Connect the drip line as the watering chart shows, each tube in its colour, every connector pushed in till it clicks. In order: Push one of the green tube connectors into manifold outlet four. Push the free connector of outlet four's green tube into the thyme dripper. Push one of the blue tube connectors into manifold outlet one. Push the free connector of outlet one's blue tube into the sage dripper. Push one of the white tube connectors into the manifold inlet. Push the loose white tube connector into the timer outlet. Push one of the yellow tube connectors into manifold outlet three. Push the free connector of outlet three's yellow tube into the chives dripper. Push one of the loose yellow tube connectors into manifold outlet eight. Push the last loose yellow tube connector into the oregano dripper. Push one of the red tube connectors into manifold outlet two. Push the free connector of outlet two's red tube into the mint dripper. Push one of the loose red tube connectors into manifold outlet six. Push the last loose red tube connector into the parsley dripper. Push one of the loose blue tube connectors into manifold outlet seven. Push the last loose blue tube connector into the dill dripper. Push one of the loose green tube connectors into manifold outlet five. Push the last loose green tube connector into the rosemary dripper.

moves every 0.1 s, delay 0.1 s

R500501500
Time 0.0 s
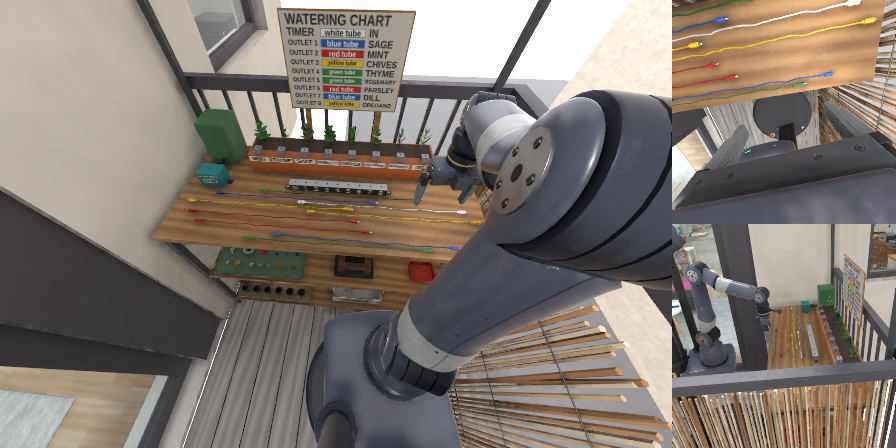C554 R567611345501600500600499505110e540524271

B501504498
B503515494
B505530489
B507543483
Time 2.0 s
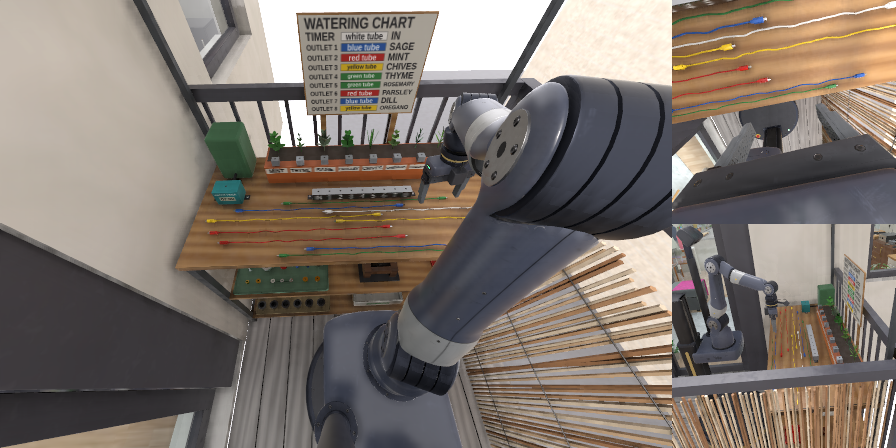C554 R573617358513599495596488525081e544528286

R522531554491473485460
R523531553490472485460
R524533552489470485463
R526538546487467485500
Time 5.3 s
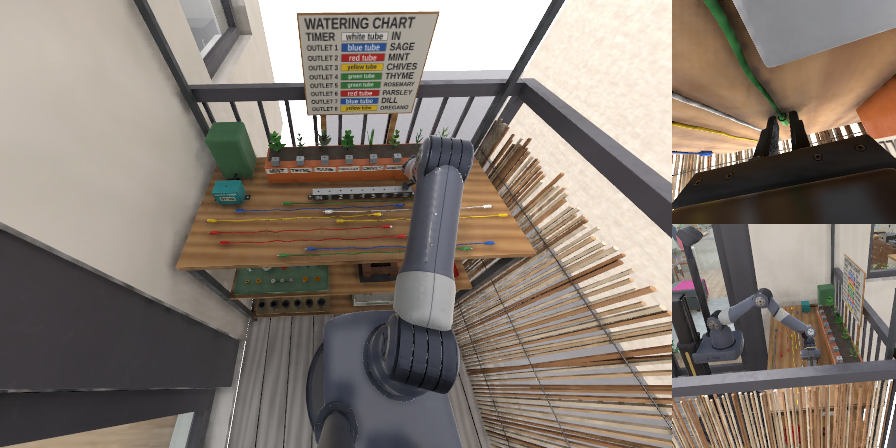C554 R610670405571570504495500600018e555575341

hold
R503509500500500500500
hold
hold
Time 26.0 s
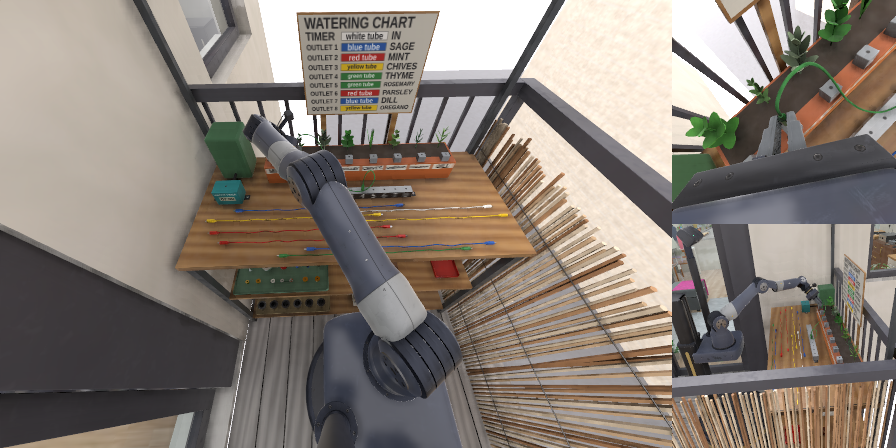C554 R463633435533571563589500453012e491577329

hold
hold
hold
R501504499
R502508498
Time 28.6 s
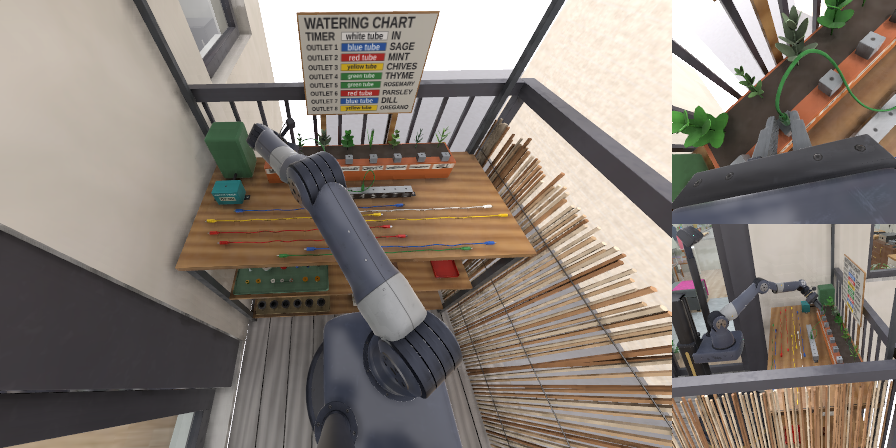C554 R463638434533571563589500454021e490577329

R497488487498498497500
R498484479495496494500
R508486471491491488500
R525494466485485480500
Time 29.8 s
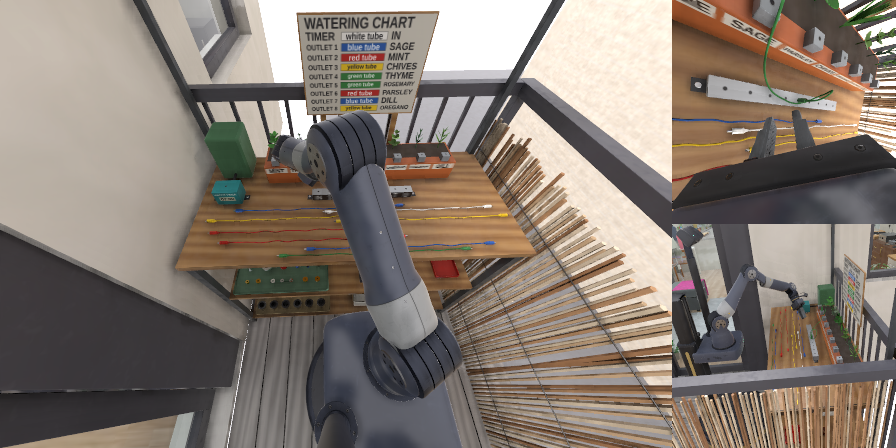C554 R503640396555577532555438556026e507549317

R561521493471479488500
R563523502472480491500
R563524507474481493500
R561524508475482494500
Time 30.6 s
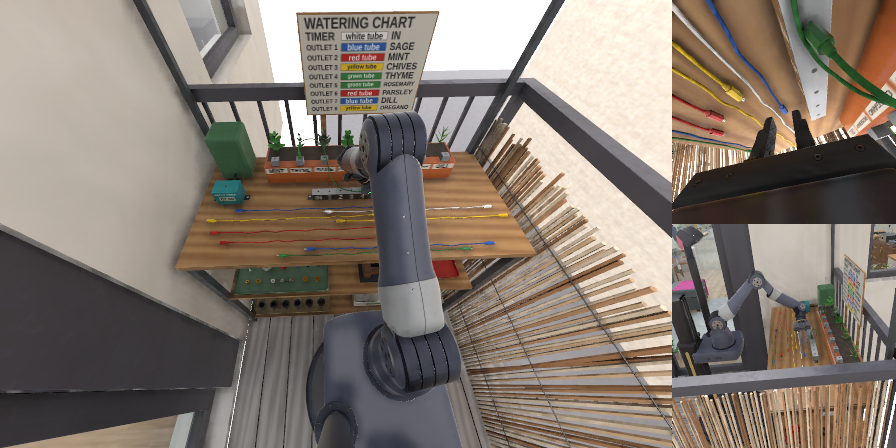C554 R552660396564577505499495600026e526560333

R510511497497497499500
R503505498
R500502499500500500500
hold
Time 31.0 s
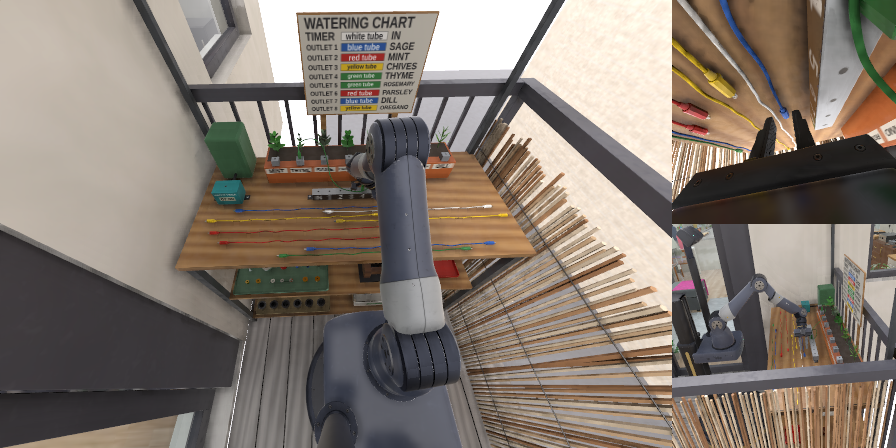C554 R556664395564577503495500600026e527561334

hold
hold
R506502500500500500492
R511504500
R516508500
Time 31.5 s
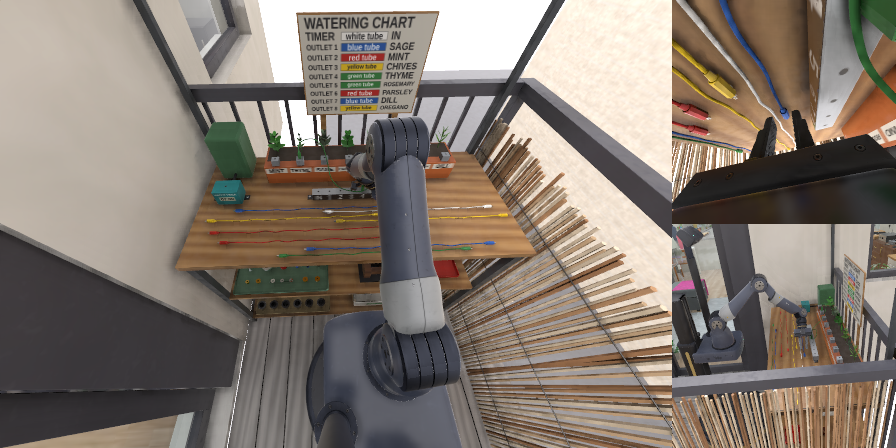C554 R558665396564577503495500600018e528562334

R517510500500501500500
R512511501
R505511502
R502509501
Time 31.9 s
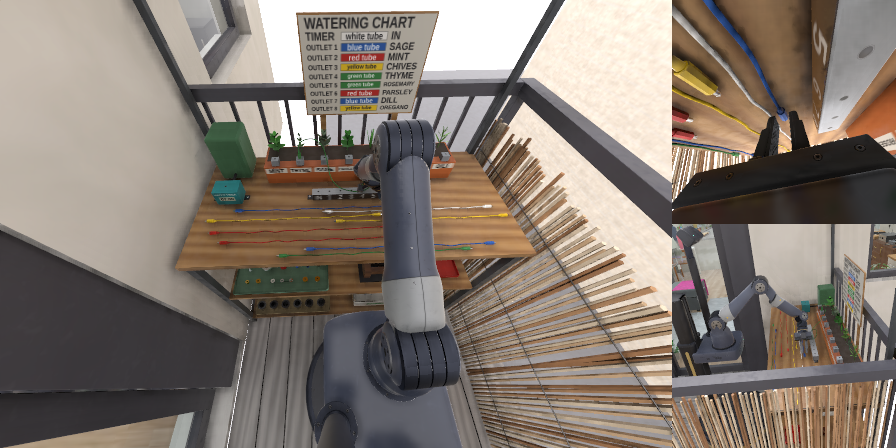C554 R563669396564577502496500600018e531565337

R501506501
R500504500
hold
hold
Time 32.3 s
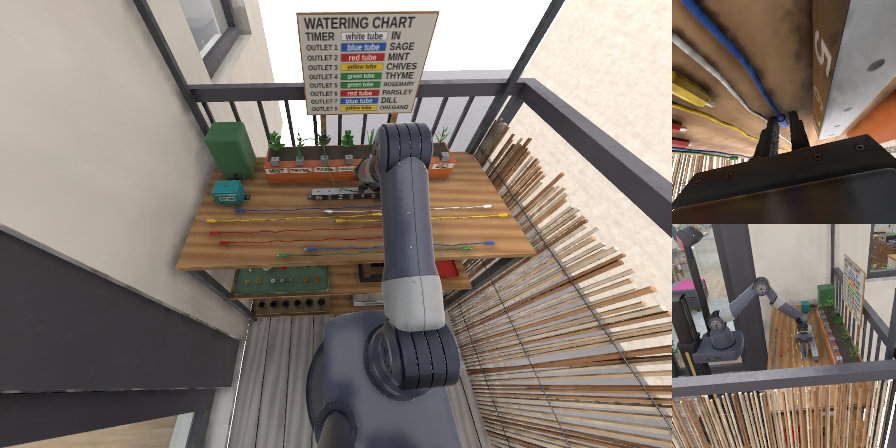C554 R563670397564576503496500600018e531566337

R500502500500500500483
hold
R500502499
hold
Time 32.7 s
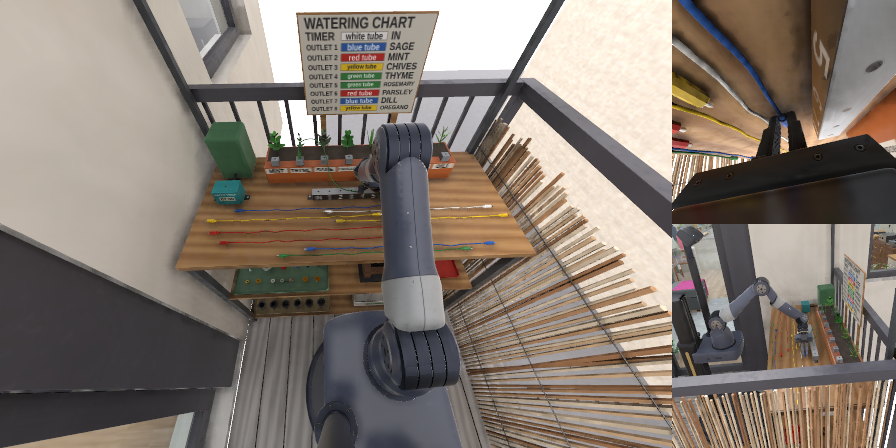C554 R563670397565576503496500600012e531566337

hold
hold
R500490499500500504500
R499477499499500508500
R496466501500500513500
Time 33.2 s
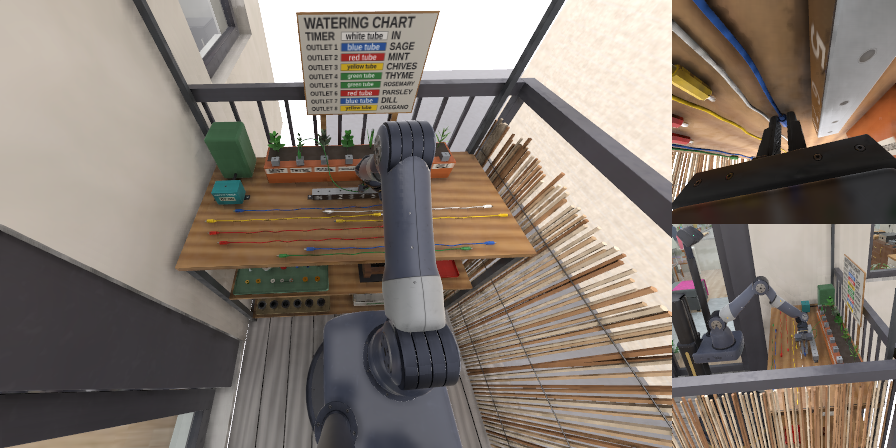C554 R563664396558581502496500600012e532561334

R493467502500500516500
R495479501500500511500
R498494500
hold
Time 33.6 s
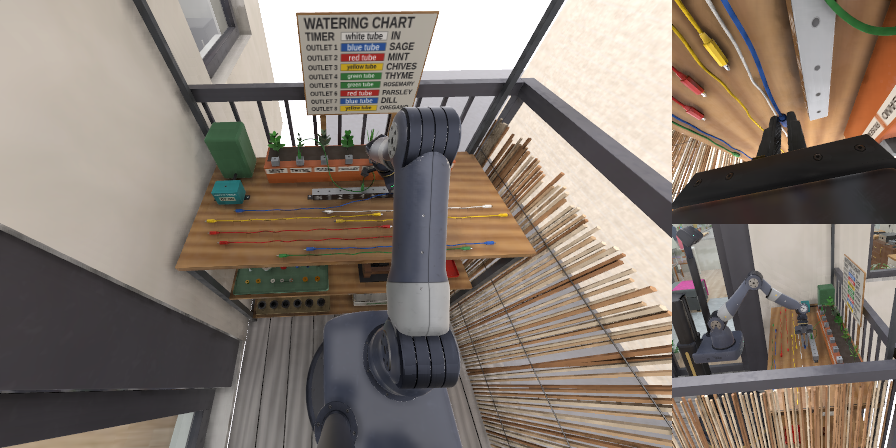C554 R561656397547588502496500600012e535554329

hold
hold
hold
hold
R501502499
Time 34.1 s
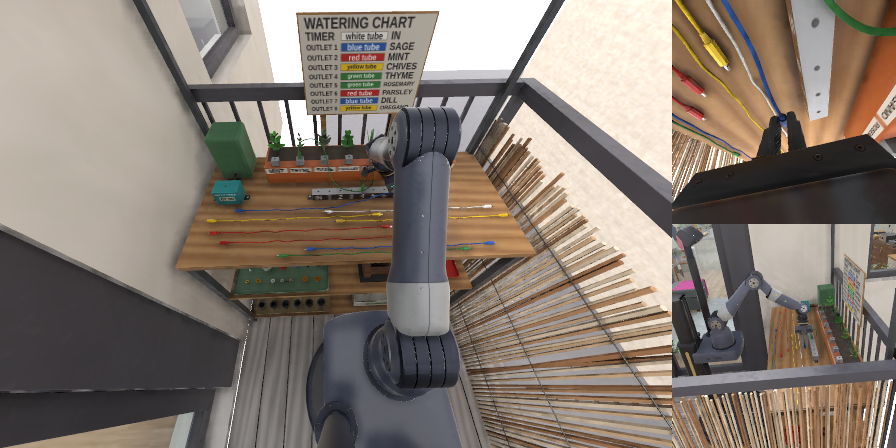C554 R561656397548588502496500600012e535554329

hold
hold
R500500500
R499500500500500501500
R496498500500501505500
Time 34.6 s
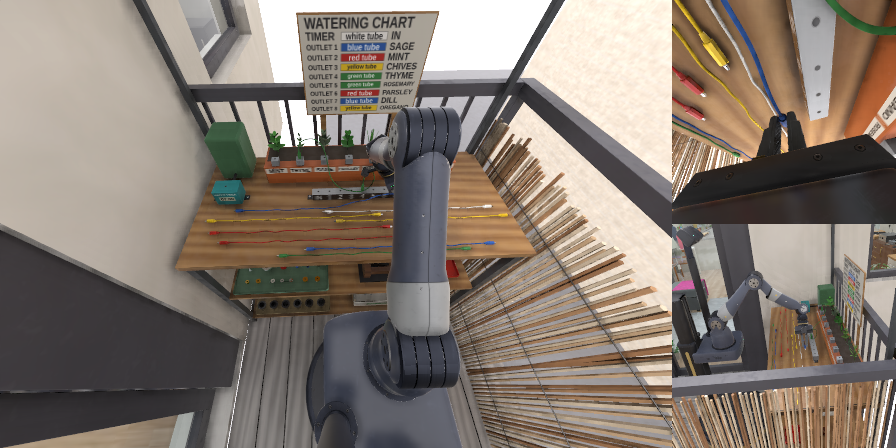C554 R561657397547588502496500600012e535554329

R492494501500503509500
R485488502500506517500
R478483503500508524500
R475480504501510528500
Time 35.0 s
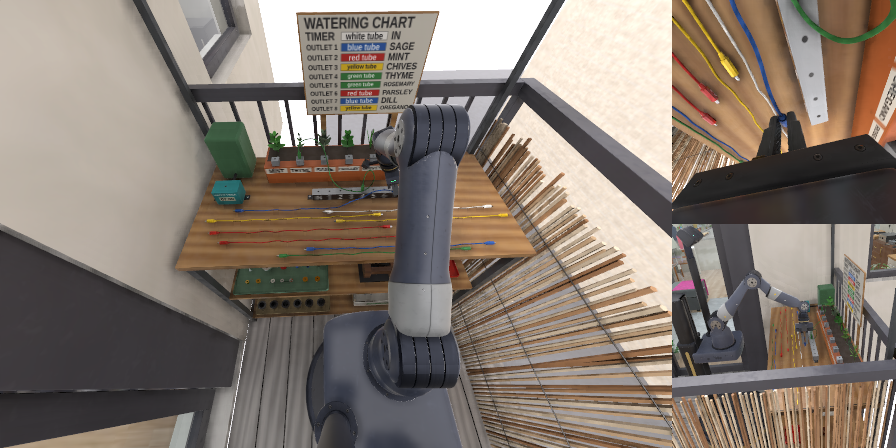C554 R553651398520598499506500600012e539552326

R473480504502510529500
R473479504504510529500
R472479504505511529500
R468482505506512529500
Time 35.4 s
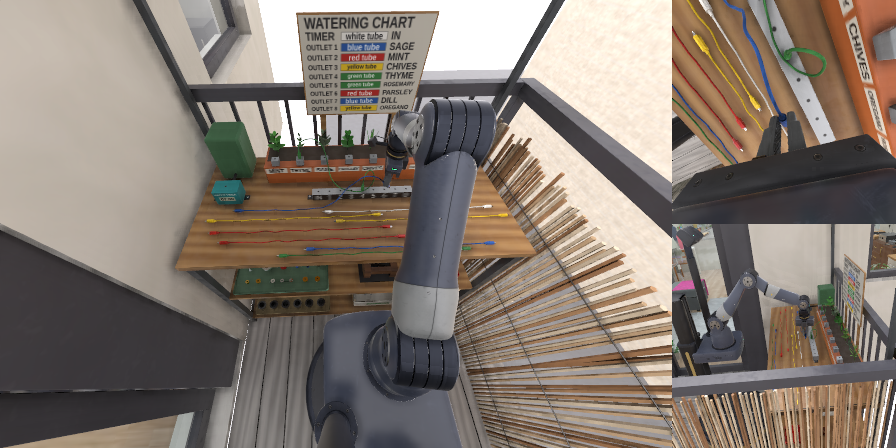C554 R543643399484599504519500598012e544548323

R462485506507514527500
R452490508508518524500
R444494510509521521500
R439498511509522519500
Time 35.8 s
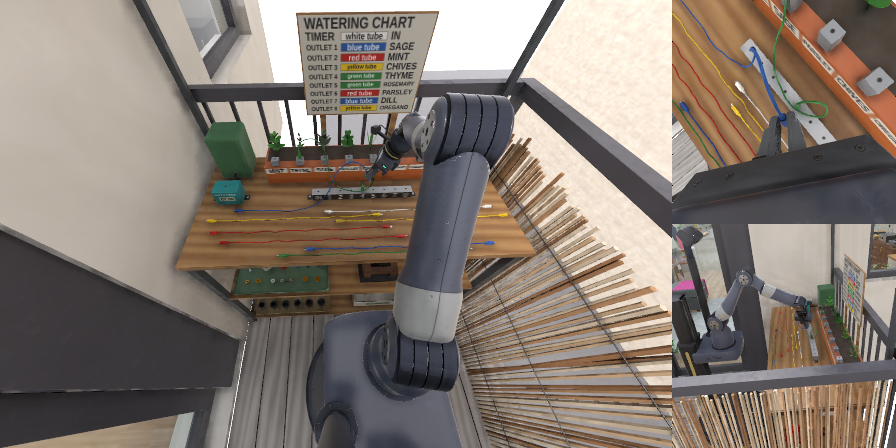C554 R523638403453585523543499590012e543544318

R439501511510522518500
R447511509510520514500
R457522507509517511500
R468531504506513507500
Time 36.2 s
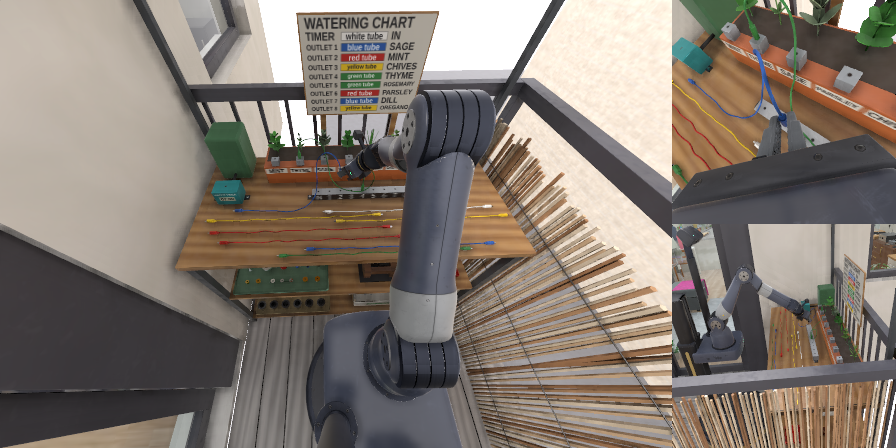C554 R499642408446569549567500574012e534544318

R479535501504510504500
R488529500502506502500
R496519499
R499509499
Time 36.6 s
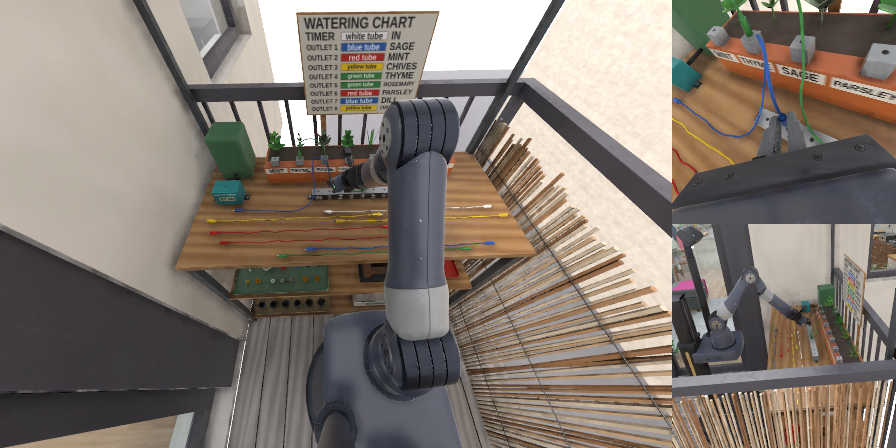C554 R493653409448564556574500567012e530549324

hold
hold
hold
hold
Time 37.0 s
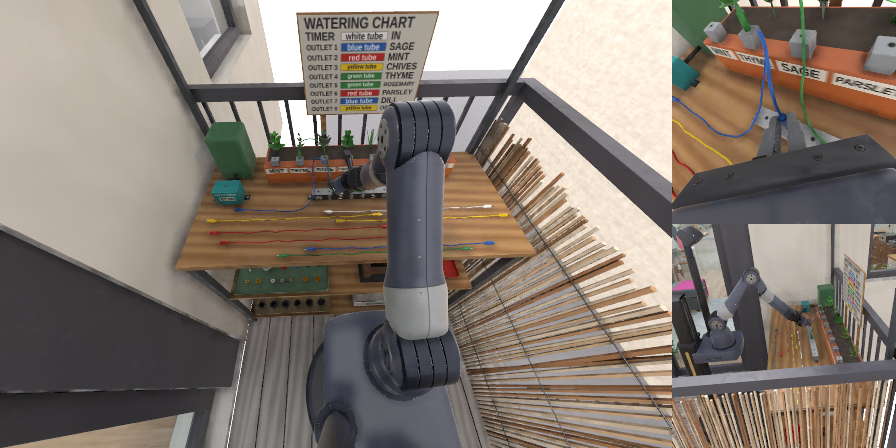C554 R493653409448564556574500568012e530550324

hold
hold
R500500500
hold
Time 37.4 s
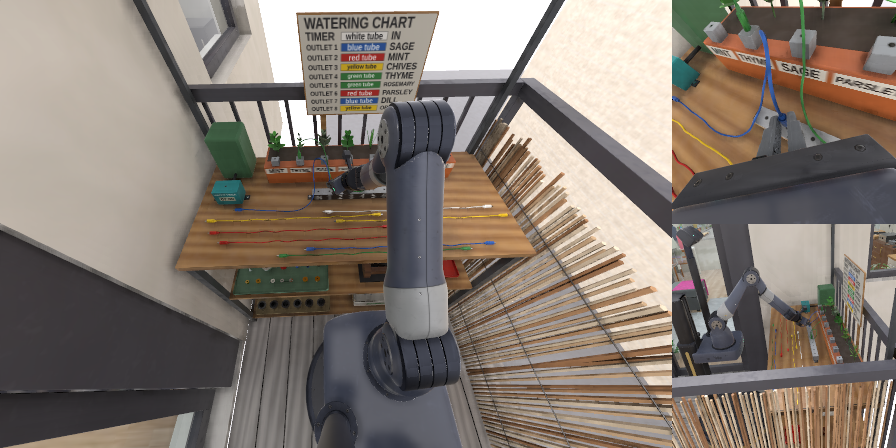C554 R493653409448565556574500568012e530550324

hold
hold
hold
hold
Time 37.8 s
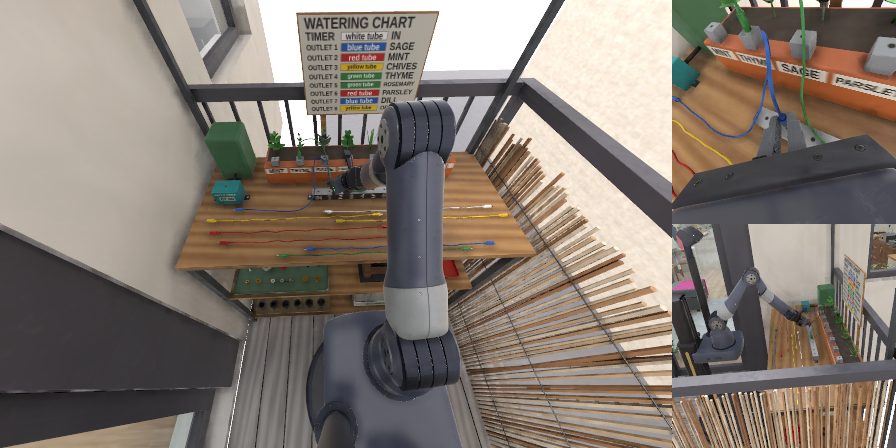C554 R493653409448565556574500568012e530550324

hold
hold
hold
hold
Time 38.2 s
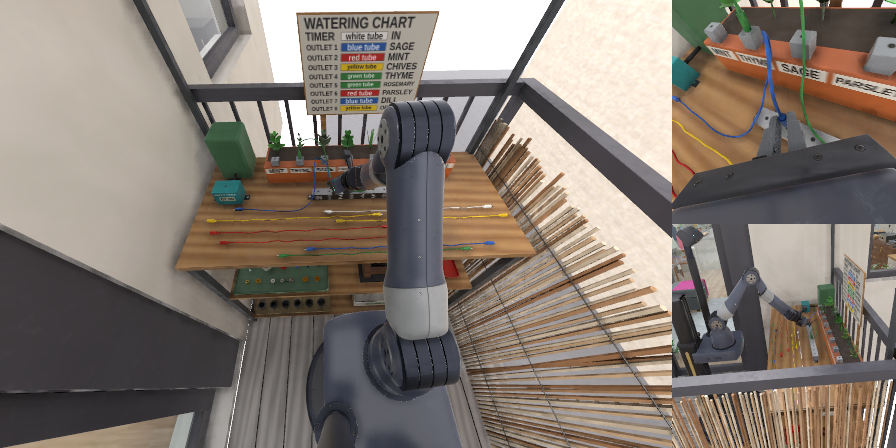C554 R493653409448565556574500568012e530550324

hold
hold
R498506499
R497511498
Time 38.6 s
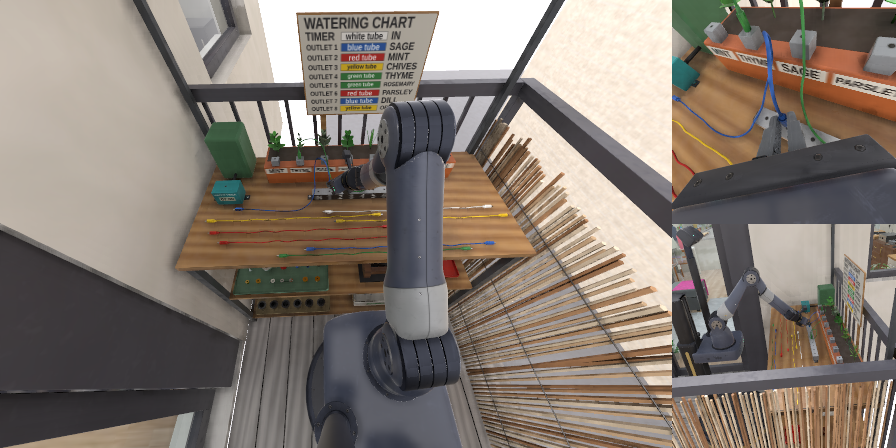C554 R492655409448564556574500568012e529550325

R498511499
R500507499
R500506499
R501506499
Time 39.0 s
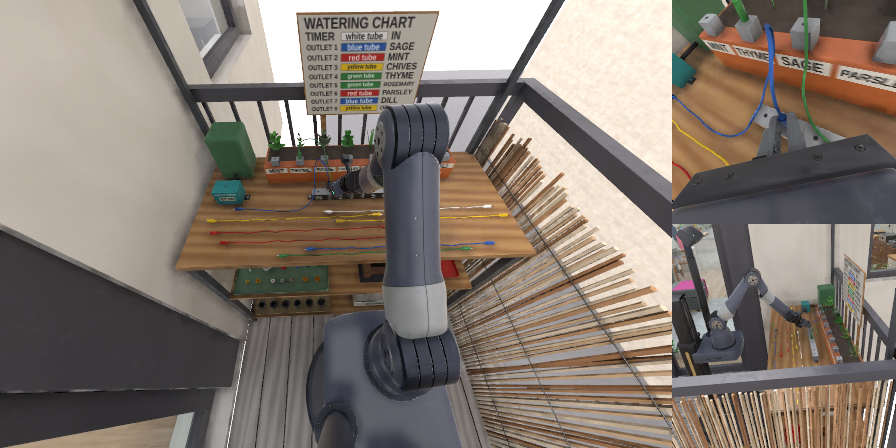C554 R492657408448564557574500567012e529552326

R500508499
R500511499
R500512499
R500512499
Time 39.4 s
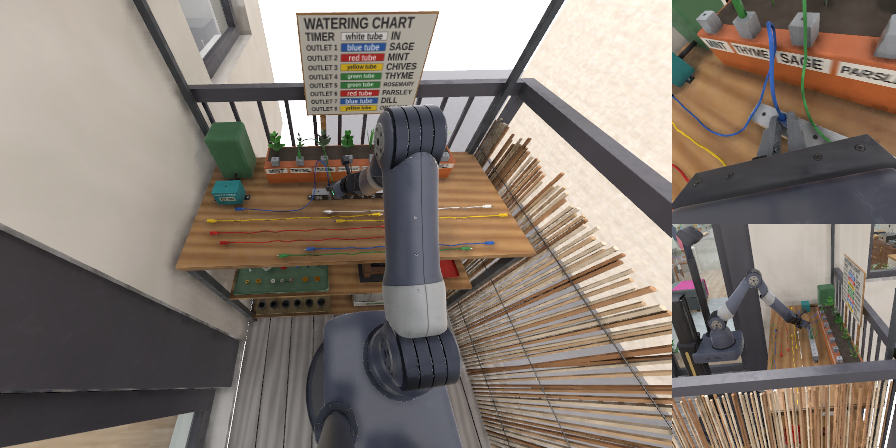C554 R492660409448564557574500567012e529554328

R500509499
hold
R500505499
R500501499
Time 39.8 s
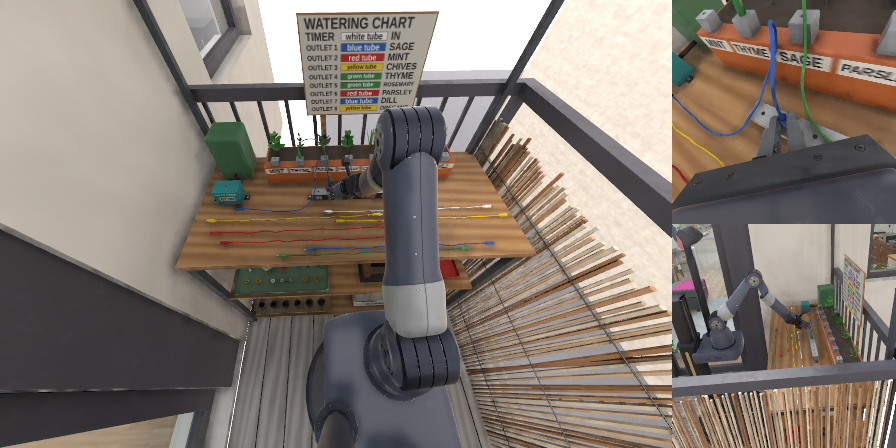C554 R492659409448563557574500568012e529554328

R500500499
hold
R500500499500500500500
hold
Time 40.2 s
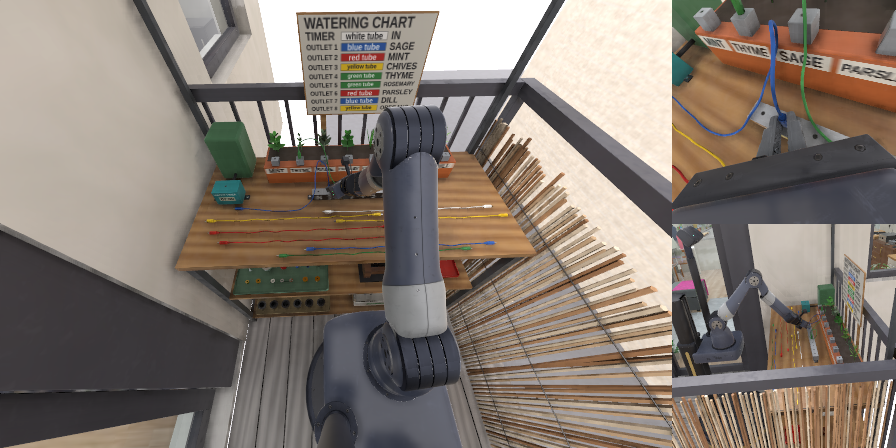C554 R492659408448564557574500567012e529553328

hold
hold
hold
hold
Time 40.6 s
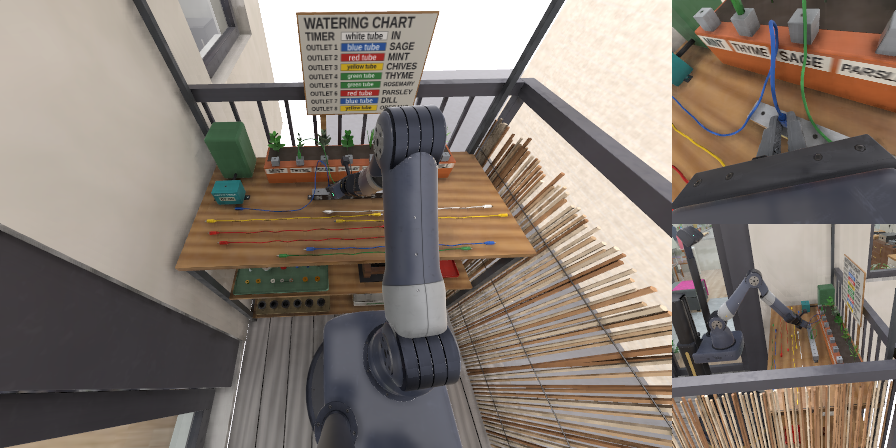C554 R492659408448564557574500567012e529553327

hold
hold
hold
R500500499500500500515
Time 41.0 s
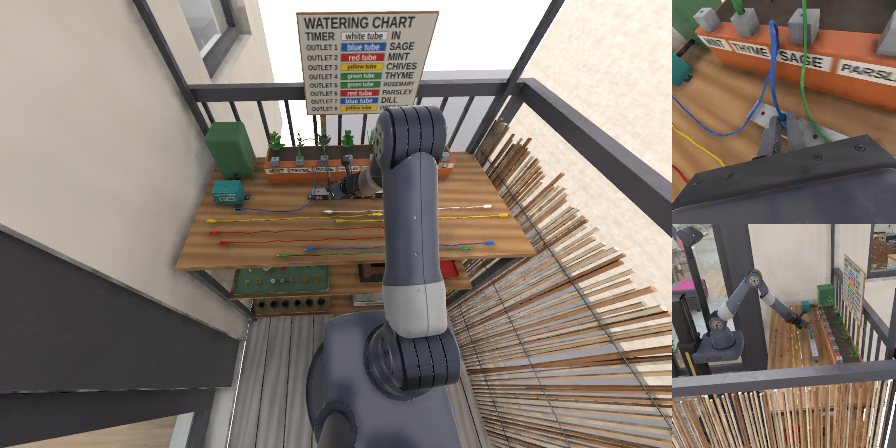C554 R492659408448564557574500567012e529553328

R500500499500500500508
hold
R501501499
R501500499500500500506
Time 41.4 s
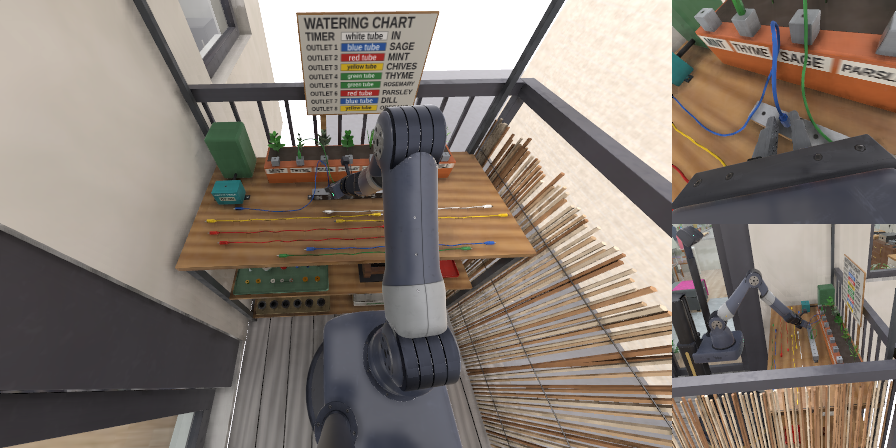C554 R492659408448564557574500567020e529553327

R504496496500500501500
R507491492499501502500
R508483487496503504500
R504479483494505508500
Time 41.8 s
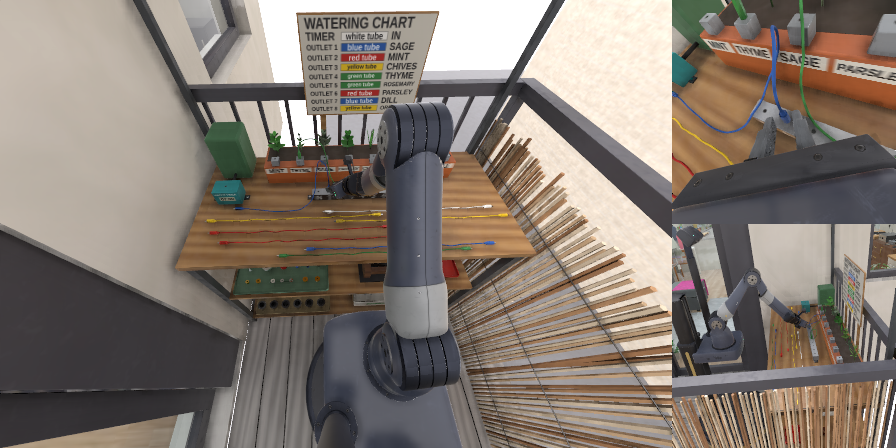C554 R495655405448564556575504566026e531549324

R491481482489508514500
R476487485484511518500
R466490487479512520500
R461492488477513521500
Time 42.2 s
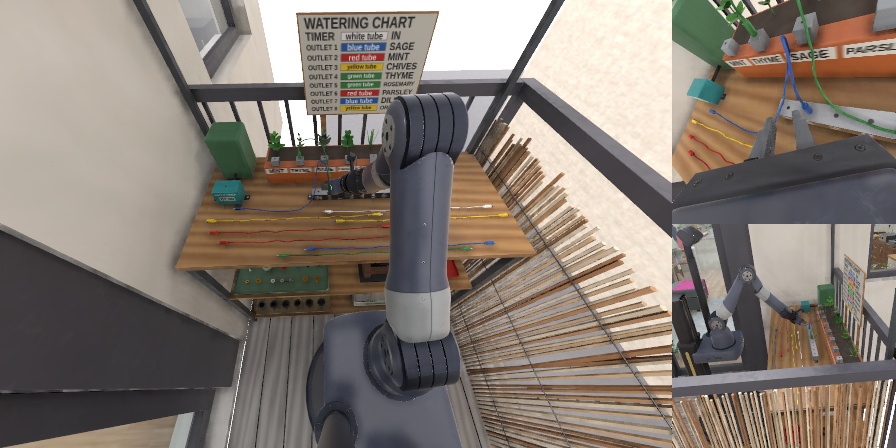C554 R486648398440562550579537549026e529545319

R459492488475514521500
R459492488474514520500
R459492488473514518500
R459493488472514517500
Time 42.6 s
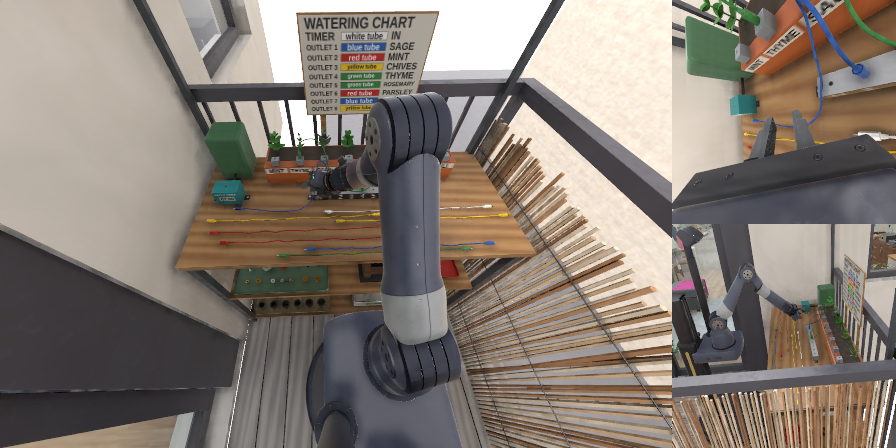C554 R468644393431561539570571512026e522545318

R460495489470514515500
R461498492470514513500
R460503496469515511500
R462509499470515510500
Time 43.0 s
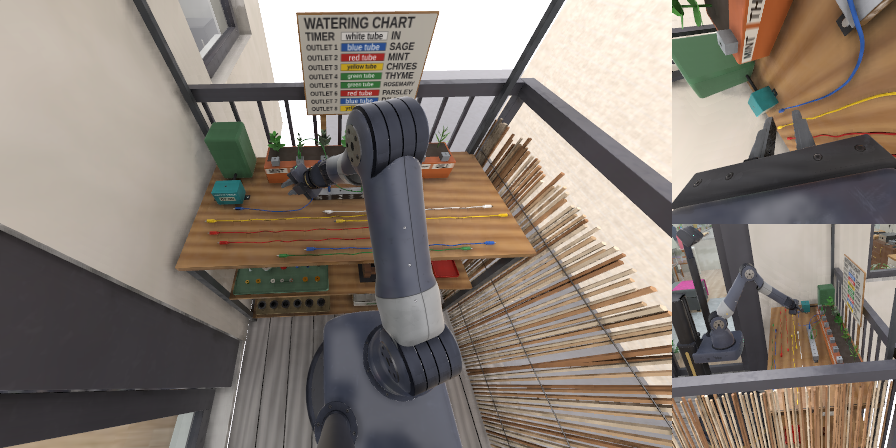C554 R451643390426563526553577464026e515548319

R463512501470515508500
R463513502469516506500
R463513502468517505500
R462514501469518503500
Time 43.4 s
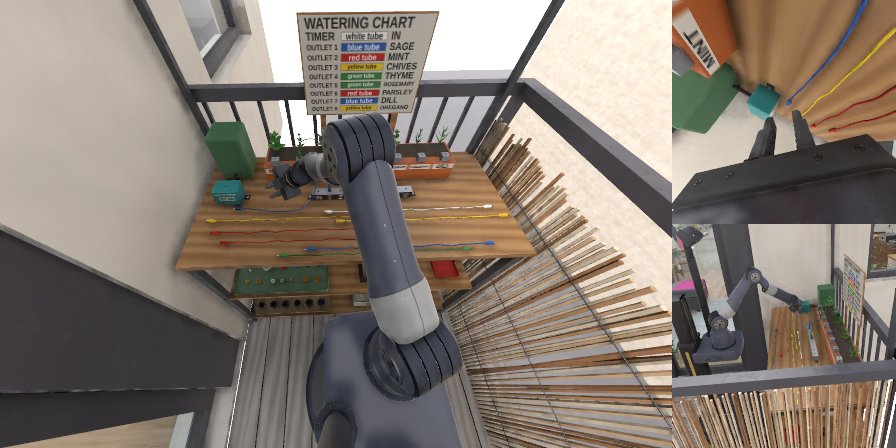C554 R432650390426566512530549418026e506557325

R463514501470518501500
R463514501470518500500
R466519501474517499500
R470523499479514499500
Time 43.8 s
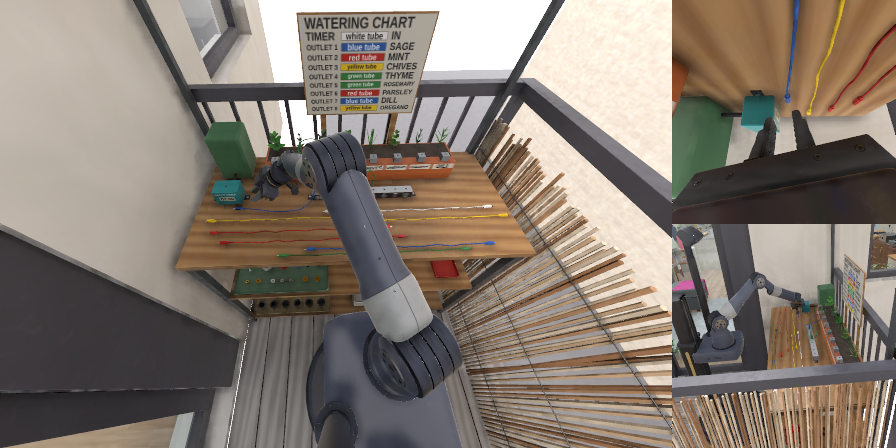C554 R418656391428570503510515402026e497569329

R479521499486510499500
R487515499492506500500
R495508499497503500500
hold
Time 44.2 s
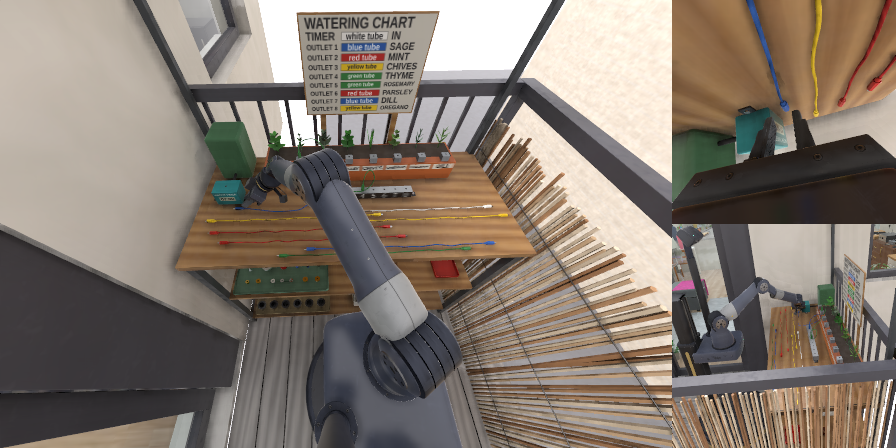C554 R412662391429571500499500400026e492577331

hold
hold
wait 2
R494505499500500500492
R487510499
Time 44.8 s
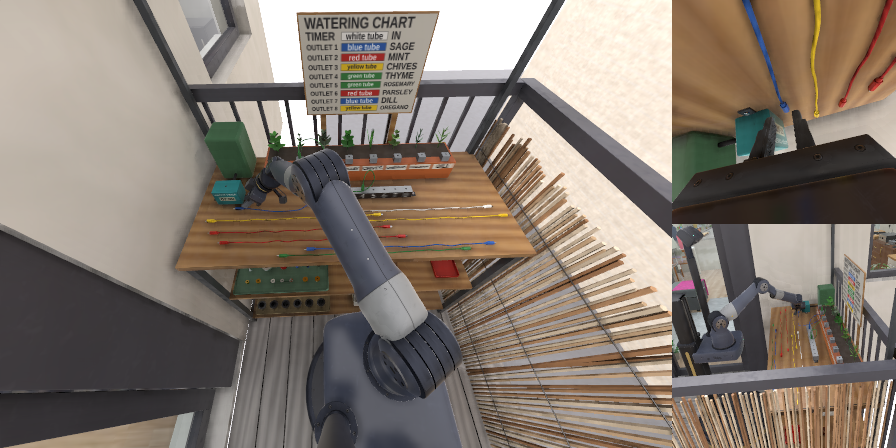C554 R411663391429571501499500400020e491578331

R482516499500499500500
R482518499
R489516499
R496510499
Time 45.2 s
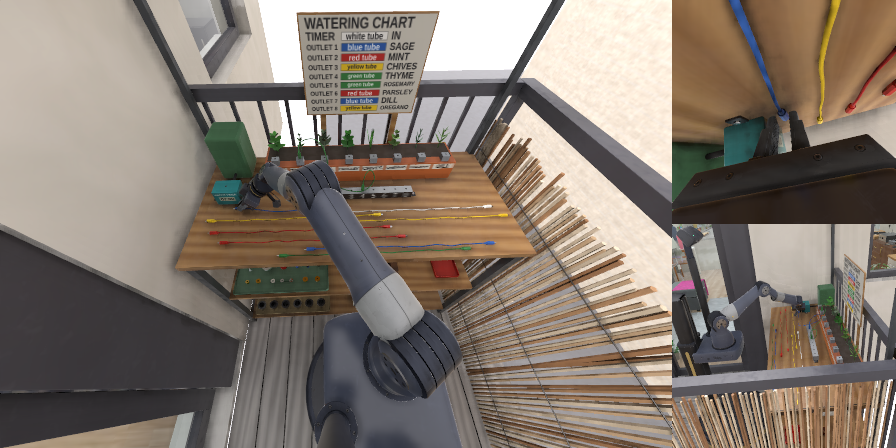C554 R404670390429571500500500400018e487586331

R500504500
hold
R501502499500500500482
hold
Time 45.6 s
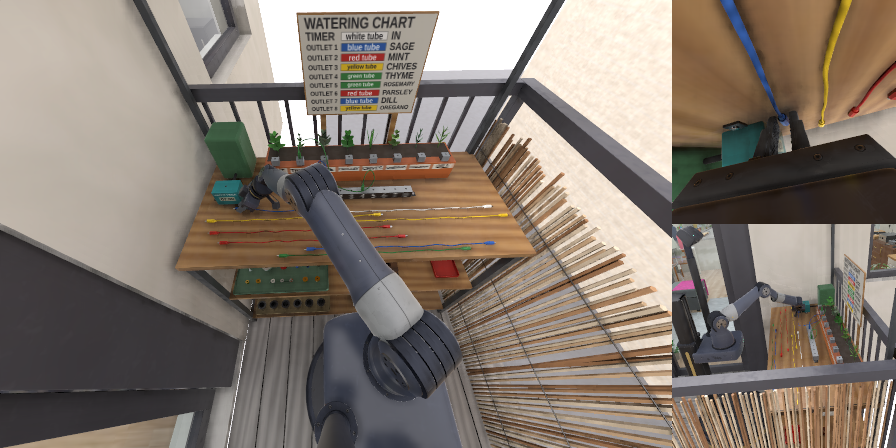C554 R403670391429571500500500400013e487586332

hold
hold
hold
hold
R500490499499499497500
